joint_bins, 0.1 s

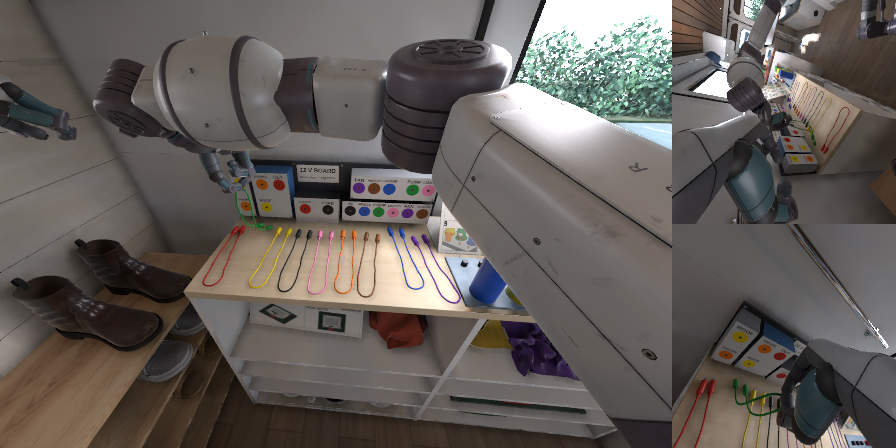R joints 141 -7 -95 73 67 -108 97, 777 236 197, -1 -20 -98, 89 -44 9, 0, tips 23 50 134, 28 67 135, 9 56 78. L joints 5 102 48 87 138 -71 -104, 721 541 340, 65 -5 -76, 8 100 0, 17, tips 24 -32 134, 25 -84 135, 9 -54 92. Torso joints 289. Base. Head 0 35. Camera 263 0 454, 81 0 -58, 0 -100 0

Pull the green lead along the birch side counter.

128 127 129 124 121 128 124 0 128 128 128 128 128 128 128 128 128 128 128 128 128 128 128 128 36 128 128 128 128 128 128 128 128 128 127 128 128 128 128 128
